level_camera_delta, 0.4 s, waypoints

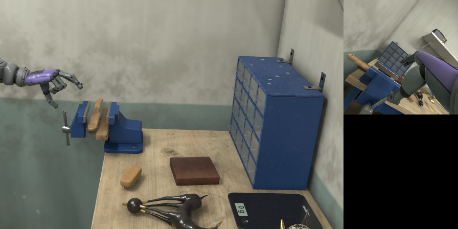R -315 500 1359, 66 75 4, 75 -66 4, 93, tips 15 -7 122, 24 101 120, 6 102 123, -9 32 79, -18 32 71. Camera 1554, 2 37 93, 100 -6 0

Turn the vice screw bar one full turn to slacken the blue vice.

R450563548502501475493t500504500i500495501m500496500r500500500l501500500
